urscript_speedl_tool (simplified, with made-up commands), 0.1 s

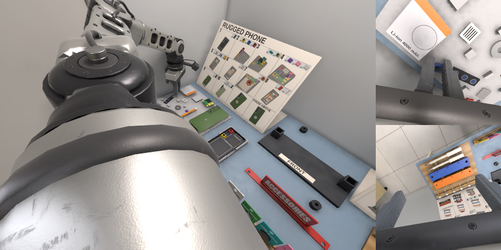R 333 -15 -256, 0 100 0, -40 0 92, 110. L -52 477 629, 0 100 0, -35 0 -94, 13. Base. Head 66 49. Camera 506, 0 76 65, 100 0 0

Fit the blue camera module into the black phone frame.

right: speedl(in_tool([0.000, 0.000, 0.000, 0.00, 0.00, 0.00]), a=5)
right: rq_move(0)
left: speedl(in_tool([0.076, 0.044, -0.036, 0.01, 0.00, 0.18]), a=5)
left: rq_move(232)
set_base([0.000, 0.000, 0.00])
set_head([0.00, 0.00])
